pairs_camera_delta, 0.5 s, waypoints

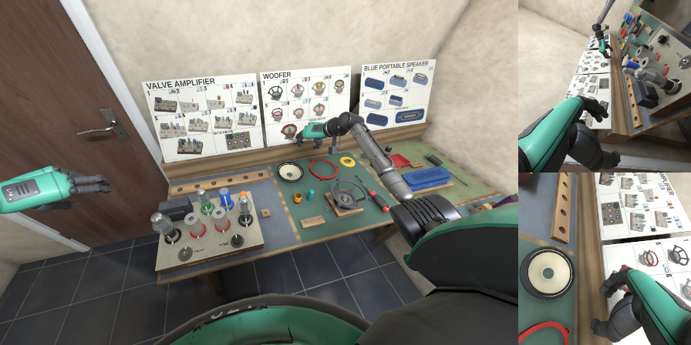R 213 -118 749, 12 33 94, -91 -34 24, 46, tips 15 17 124, 24 77 126, 6 77 126, -10 41 66, -21 39 59. L -425 58 434, -7 18 98, -84 51 -15, 60, tips 15 -9 125, 23 -84 125, 7 -84 125, -10 -40 66, -21 -38 59. Base. Head -14 46. Camera 602, 1 -68 -73

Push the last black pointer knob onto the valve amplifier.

R: position x=+2 y=+0 z=+1 rotation rx=+0.0 ry=-0.1 rz=+0.1 grip=+1 thumb thumb_x=+0 thumb_y=+0 thumb_z=+0 index index_x=+0 index_y=+0 index_z=+0 middle middle_x=+0 middle_y=+1 middle_z=+0 little little_x=+0 little_y=+0 little_z=+0 | L: position x=+2 y=-1 z=+0 rotation rx=-0.9 ry=-0.1 rz=+0.0 grip=-1 thumb thumb_x=+0 thumb_y=+0 thumb_z=+0 index index_x=+0 index_y=+0 index_z=+0 middle middle_x=+0 middle_y=+0 middle_z=+0 ring ring_x=+0 ring_y=+0 ring_z=+0 little little_x=+1 little_y=+0 little_z=-1 | base forward=-1 left=-83 turn_left=+0.0 | head pan=-0.1 tilt=-0.1
